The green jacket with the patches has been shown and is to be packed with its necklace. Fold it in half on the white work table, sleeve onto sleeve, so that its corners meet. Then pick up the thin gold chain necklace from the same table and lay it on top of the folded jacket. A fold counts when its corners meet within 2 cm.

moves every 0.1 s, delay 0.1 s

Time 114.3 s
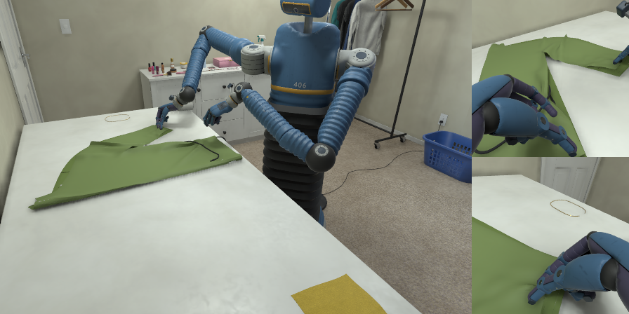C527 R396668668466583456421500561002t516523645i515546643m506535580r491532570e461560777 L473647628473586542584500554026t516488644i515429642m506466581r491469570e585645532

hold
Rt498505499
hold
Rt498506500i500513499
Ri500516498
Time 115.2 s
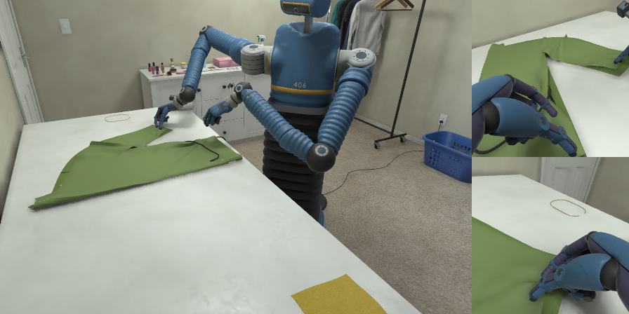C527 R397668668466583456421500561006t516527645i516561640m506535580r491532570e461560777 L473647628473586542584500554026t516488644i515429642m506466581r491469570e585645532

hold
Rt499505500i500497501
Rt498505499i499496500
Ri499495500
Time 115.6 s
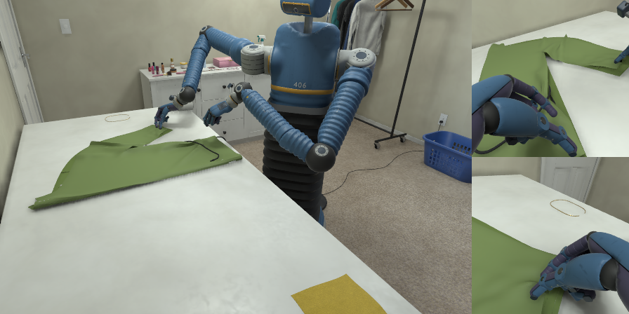C527 R396668668466583456421500561003t516529644i516559643m506535580r491532570e461560777 L473647628473586542584500554026t516488644i515429642m506466581r491469570e585645532

Ri500494500
R501499500t498505499i500494499
Rt498505499i500493499
Rt499505499i500494499
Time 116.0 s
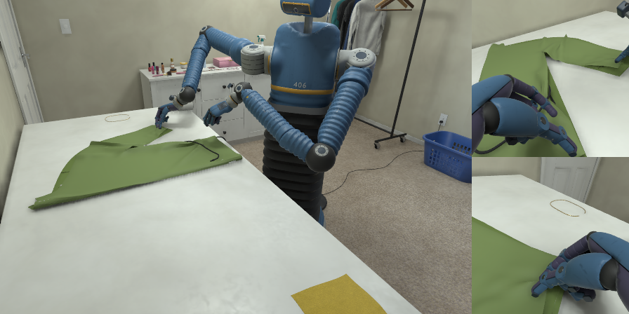C527 R396668668466583456421500561000t516534644i515554642m506535580r491532570e461560777 L473647628473586542584500554026t516488644i515429642m506466581r491469570e585645532

Rt498505499
Rt498500500i500494500
Rt499509499i501491496m500499499
Rt500528496i504475487m500500496r500500497
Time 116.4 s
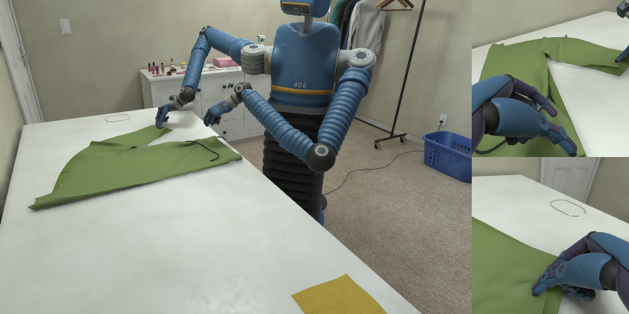C527 R396668668466583456421500561000t516534644i515550643m506535580r491532570e461560777 L473647628473586542584500554026t516488644i515429642m506466581r491469570e585645532

Rt503546489i507464476r500500496
Rt503550485i507460472m500500496
Rm501500496r500501496
hold
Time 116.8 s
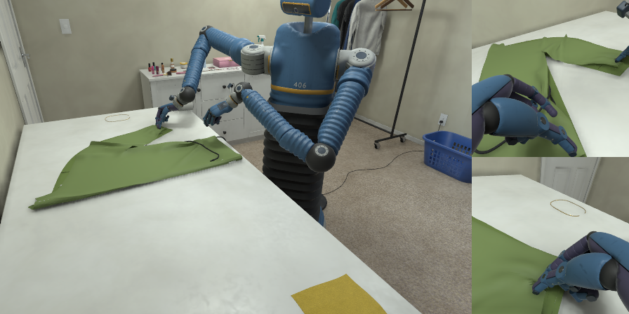C527 R397668668466583456421500561000t517537644i515549642m506536578r491532566e461560777 L473647628473586542584500554026t516488644i515429642m506466581r491469570e585645532

Rm500500496r500501496
Rm500500496r500501497
Rr500501497
Rm500500496r500501497
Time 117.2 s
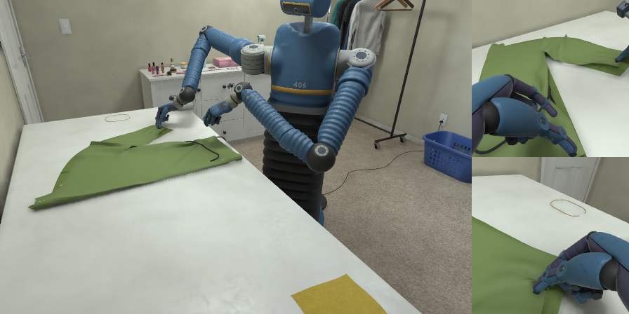C527 R396668668466583456421500561000t517537643i515549642m506537576r491533561e461560777 L473647628473586542584500554026t516488644i515429642m506466581r491469570e585645532

R501496501r500501497
R502493502m500500496r500501498
R504493503r500502499
R506494504501500499500m500500496
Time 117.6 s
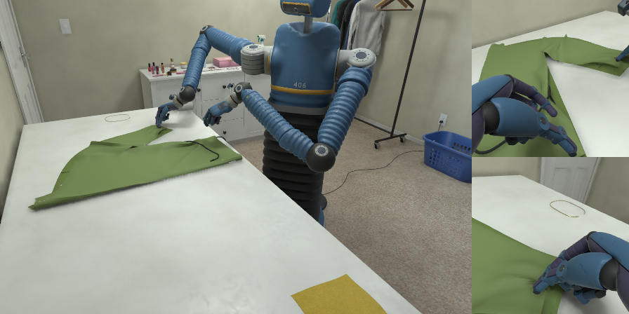C527 R397667668466583456421500561000t517538643i515550642m506537575r491535558e461559778 L473648628473586542584500554026t516488644i515429642m506466581r491469570e585645532

R508497506502500499500
R508499507
R507501506501500499500m500500496
R506501505501500499500
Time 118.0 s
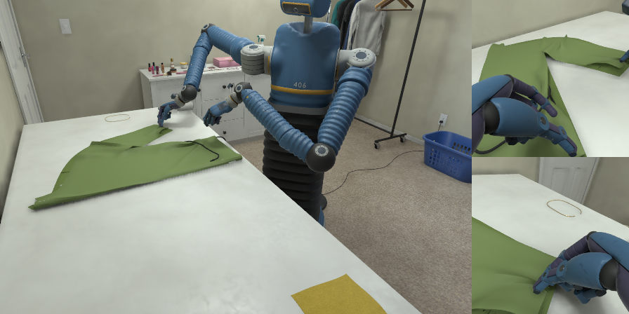C527 R399666671467584457421500561000t516538643i515550642m506537573r491536558e463557778 L473647628473586542584500554026t516488644i515429642m506466581r491469570e585645531

R505500503
Rm501500496
Rt503547486
hold
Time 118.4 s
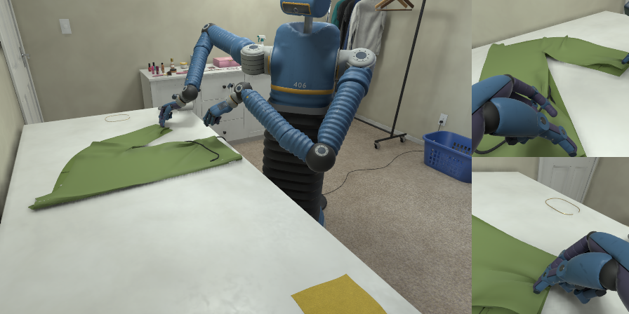C527 R401667672468585458421500561000t517538643i515550642m507537571r491536558e464557779 L473647628473586542584500554026t516488644i515429642m506466581r491469570e585645532

Rm500500496
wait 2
Rm500501496
hold
Ri508459473
Rm501500497
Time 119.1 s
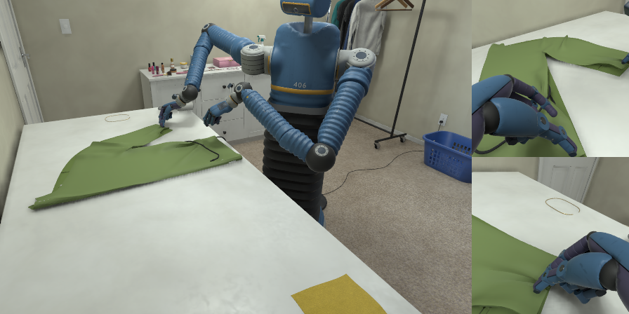C527 R401667672468585458421500561000t516539643i515551642m506537568r491536558e464557779 L473647628473586542584500554026t516488644i515429642m506466581r491469570e585645532

hold
Rt504547485
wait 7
R501500500
R501501500t504546486i508460474m500500498
R502501500t502530494i506472484m500499501r500498502
Rt500499501i502498496m500498506r500496508
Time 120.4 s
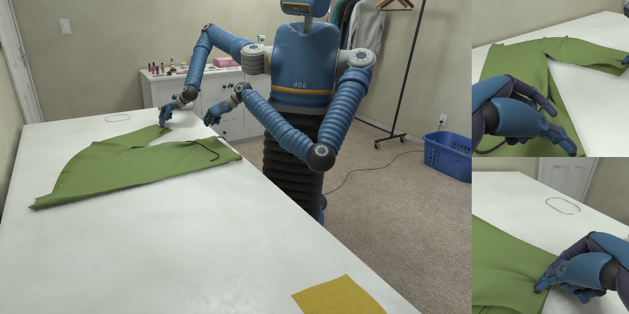C527 R401668671468585458421500561000t516539643i515550642m506537568r491536558e464557779 L473647628473586542584500554026t516488644i515429642m506466581r491469570e585645532

Rt499477501i500517500m500499507r500498508
Rt499473500i500519500m500499505r500499507
Rt497472499i499518502r500499506
Rt497481498i500509501m500500503
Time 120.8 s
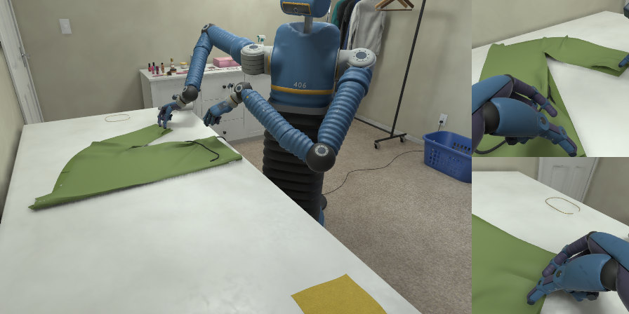C527 R401668672468585458421500561018t517518645i515567642m506534575r491533568e464557779 L473647628473586542584500554026t516488644i515429642m506466581r491469570e585645532

Rt497488498r500499502
Rt498497500i500501500m500500505
Rt499518502i501486497m501500502r500500498
Rt501536501i503471490m501500498r500500496
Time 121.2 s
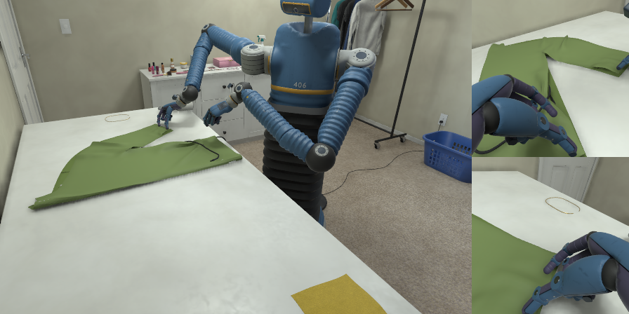C527 R401668672468585458421500561031t515506644i515571642m506534578r491531571e464557779 L473647628473586542584500554026t516488644i515429642m506466581r491469570e585645532

R502499499t502551496i504462482m500500496
Rt500539495i502476489m500500496r500500496
Rt499524496i500487497m500500496r500501496
R501498500t498514498i496494500m500500496
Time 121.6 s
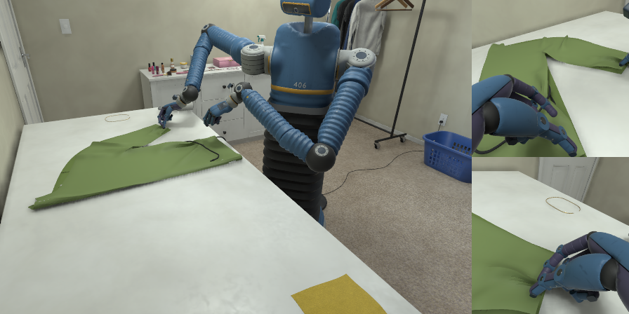C527 R401668671468585458421500561000t517532645i523547635m506537575r491532565e463557779 L473647628473586542584500554026t516488644i515429642m506466581r491469570e585645532

Rt499506499i494499502m500500496r500501497
R502499500t500504499i499497501m501500496r500501497
Rt500502500i500498502r500501497
R502499499t499501500i500499501r500501497
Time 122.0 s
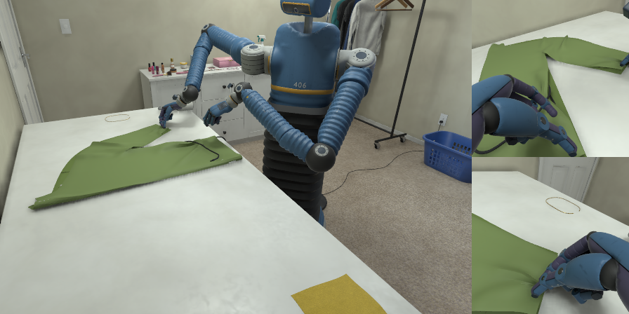C527 R401668671468585458421500561000t516532644i516549639m506538572r491533561e464557779 L473647628473586542584500554026t516488644i515429642m506466581r491469570e585645532

Ri500499501m500499498r500501499
Rt499500500i500500501m500497498r500500502
Ri500501501m500497500r500499504
Rm500497501r500499504
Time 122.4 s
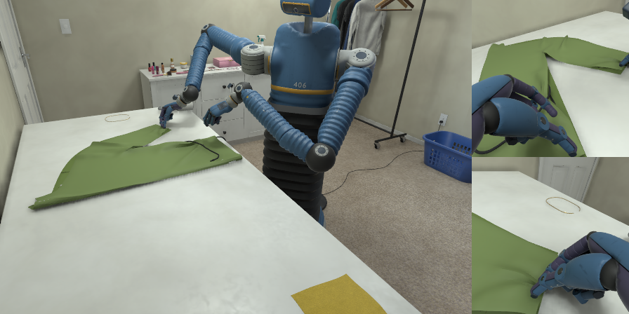C527 R402668671468585458421500561000t517531645i516550641m506537572r491534561e463558778 L473647628473586542584500554026t516488644i515429642m506466581r491469570e585645532

Rt498500499m500498502r500499504
Rm500498503
Rr500499503
Rm500499503
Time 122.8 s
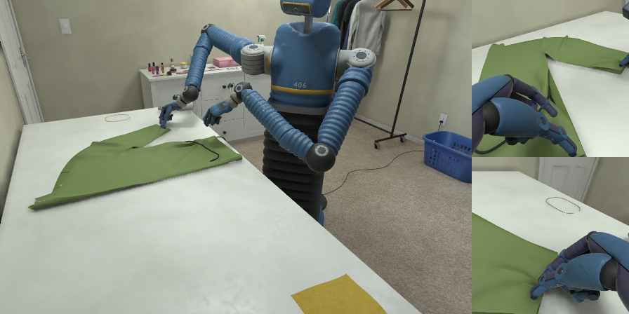C527 R402668671468585458421500561000t517530644i516550641m506535575r491532566e463558778 L473647628473586542584500554026t516488644i515429642m506466581r491469570e585645532

hold
Rr500500501
Rm500499502
Rr500500501
hold
Rm500499502
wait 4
Rt498500500
hold
hold
hold
Rt498499500i499502501m500500502r500500501
R501498500t498493500i499509501
R501497500t498487500i499516501m500500503r500500502
Rt499486500i500516500
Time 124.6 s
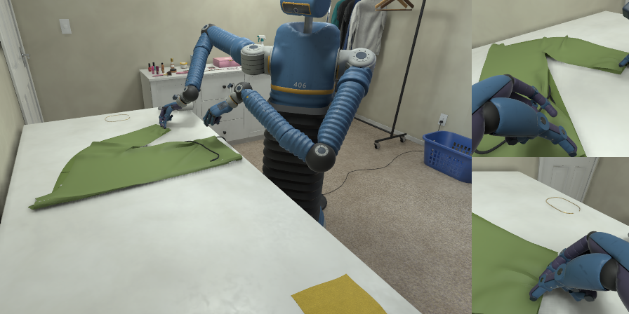C527 R402668671468585458421500561004t516526644i515556642m506535577r491532569e463558778 L473647628473586542584500554026t516488644i515429642m506466581r491469570e585645532

R501497500t499488500i500512500
R501497501t498491500i500507500m501500502
R501496501t498494499i500504500
R501495500t498496499i500499500
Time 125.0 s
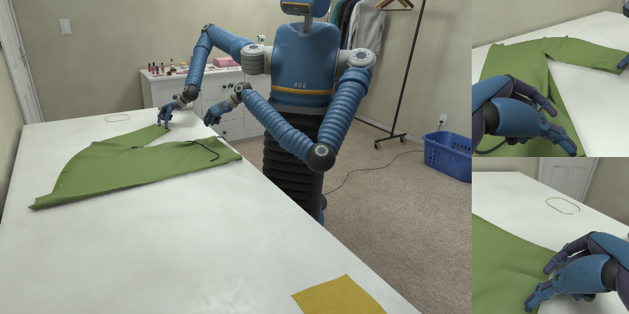C527 R402667671468585458421500561025t516512645i515571642m506534579r491532570e464557779 L473647628473586542584500554026t516488644i515429642m506466581r491469570e585645532

R500493500t499507501i501492499r500500499
R500491501t500521501i502480494m500501497r500500496
R499486502t500534499i502472489m500500496
R497482503t498494499i499508502m500500502r500500502
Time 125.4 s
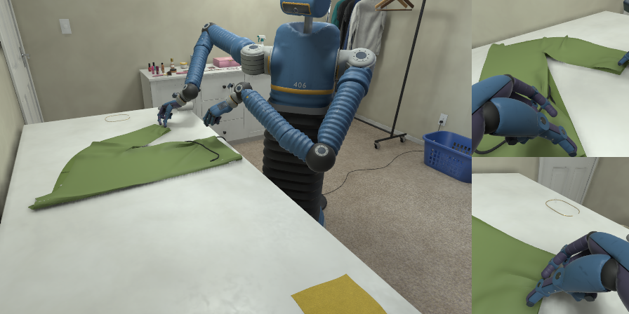C527 R401665671468585458421500561005t517525646i517556638m506535578r491532568e465556779 L473647628473586542584500554026t516488644i515429642m506466581r491469570e585645532

R494481504
R496488503m500500502
Rm500500501
hold
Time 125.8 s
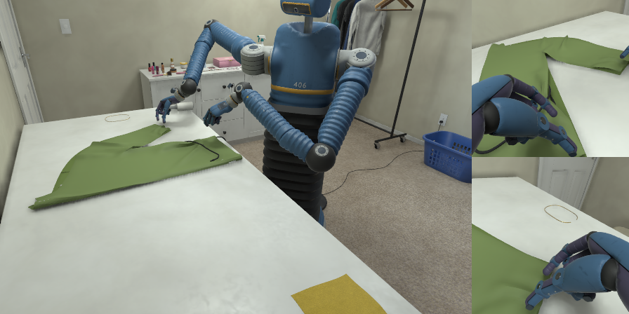C527 R399659672468585458421500561021t516516645i515569642m506534579r491532571e468552780 L473647628473586542584500554026t516488644i515429642m506466581r491469570e585645532

hold
hold
hold
hold
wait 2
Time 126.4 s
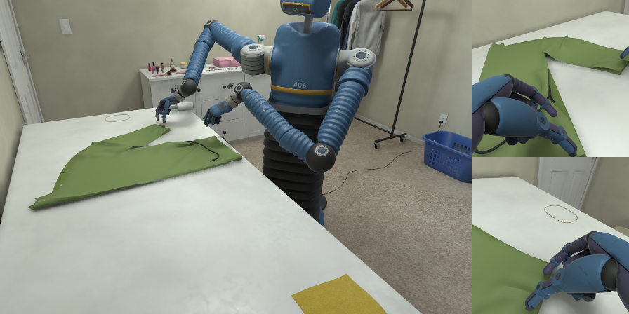C527 R399659672468585458421500561022t516515645i515569642m506534579r491532571e468552780 L473647628473586542584500554026t516488644i515429642m506466581r491469570e585645532

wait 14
R493495495500501500500t499502500i500499500
R484492489499502501500t499504500i500496500
R476490480499502501500
R472488472499503502500t499501500i500499500
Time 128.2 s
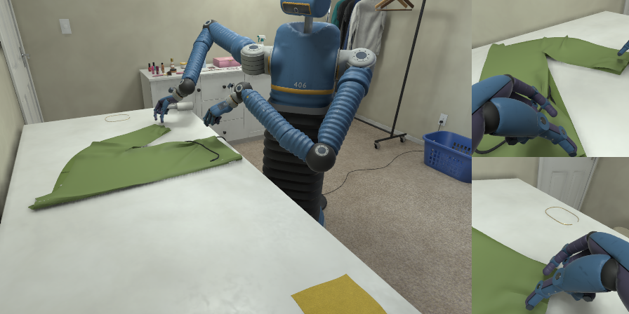C527 R396658670467585458422500562019t516517645i515567642m506534579r491532571e465553778 L473647628473586542584500554026t516488644i515429642m506466581r491469570e585645532

R470488464499503502500t499504500i500497499m501500498r500500497
R470489458498503502500t499500500i500501500m501500501r500499500
R471491455498503502500t499503500i500497499m501500500r500500499
R473491454499503502500t498499500i500501501m500499502r500500501
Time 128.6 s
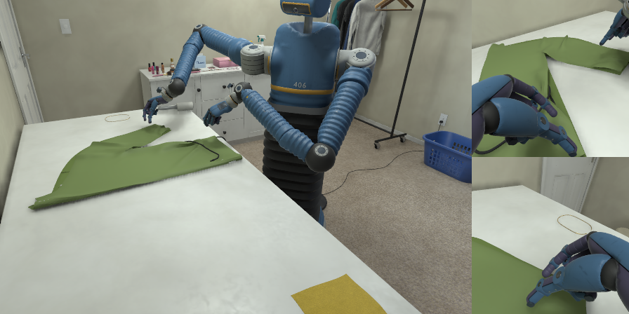C527 R383654656463583458424500565015t517520645i515564641m506535579r491532569e449558769 L473648629473586542584500554026t516488644i515429642m506466581r491469570e585645532

R475492453499503502500t498502500i500499500m500499501
R477494453499503502500t498499500i500500501r500500501
R478495452498503502500m500500501
R479495451499503501500e461518455
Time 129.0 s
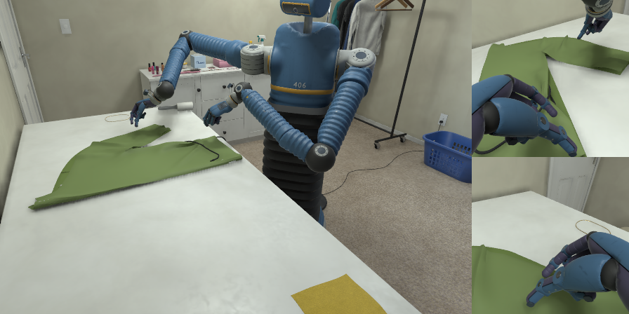C527 R372652636460581458427500569015t517520645i515564642m506534579r491532570e430565754 L473648628473586542584500554026t516488644i515429642m506466581r491469570e585645532

R479496450499503501500e463518453
R480497450499503502500
R481498450498503502500
R482498450499503502500t499500499m500500502
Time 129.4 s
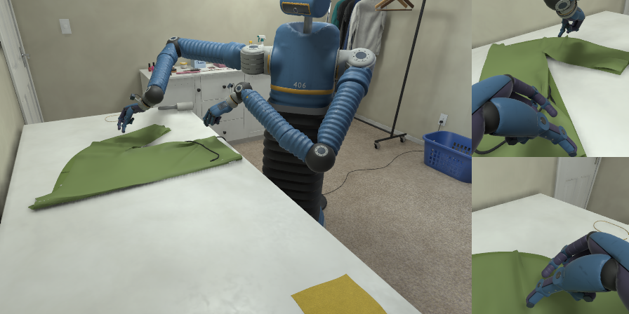C527 R362651614457580459430500572015t516519645i515564642m506534579r491532570e415572735 L473647628473586542584500554026t516488644i515429642m506466581r491469570e585645532

R482499450499502502500
R482500450499502502500
R482501450498503502500
R483502450498503502500
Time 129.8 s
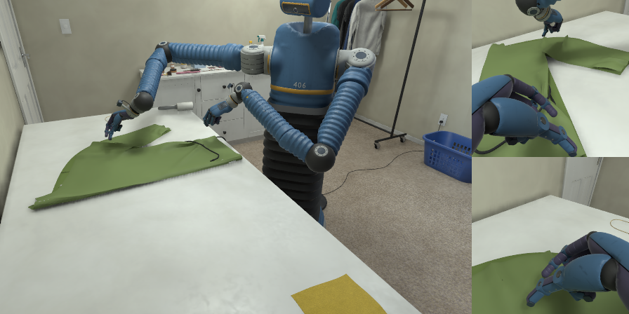C527 R354651593454579459433499574014t517520644i515564642m506535580r491532570e404576713 L473647628473586542584500554026t516488644i515429642m506466581r491469570e585645532

R483503450499503501500
R483504450499503501500
R484506450498503502500e489510445
R484507451498503503500e492509445
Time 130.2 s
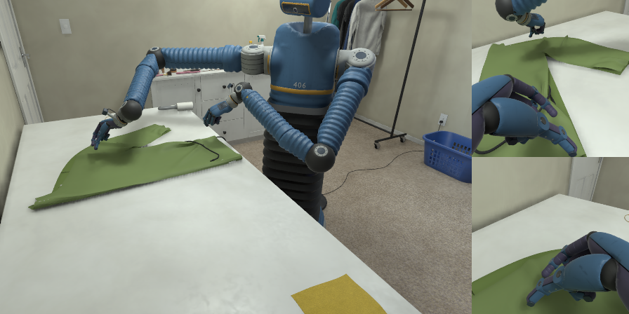C527 R346654571451577460436500577014t517520644i515564642m506535580r491532570e398580691 L473647628473586542584500554026t516488644i515429642m506466581r491469570e585645532

R484508453499503502500e494508444
R485511457499503502500e497510448
R487512464499502502500e499510455
R489510471499501501500e501509464
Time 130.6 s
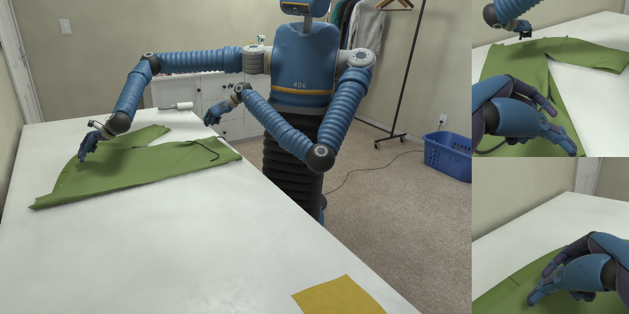C527 R339659551447575461440500580014t517520644i515564642m506535580r491532570e395583669 L473648628473586542584500554026t516488644i515429642m506466581r491469570e585645532

R492509480499501501500e501507472
R495507487
R498503494
R500498498
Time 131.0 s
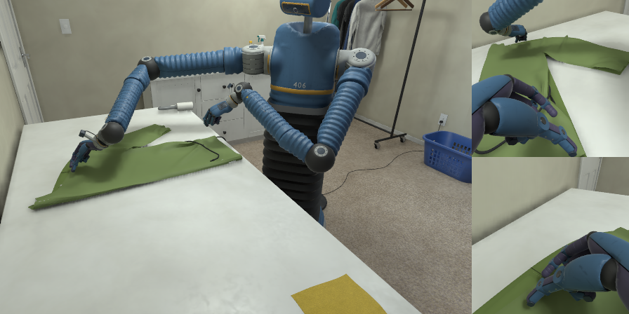C527 R335664541446574461441500581014t517520644i515564642m506535580r491532570e396586657 L473648628473586542584500554026t516488644i515429642m506466581r491469570e585646532

hold
hold
hold
hold
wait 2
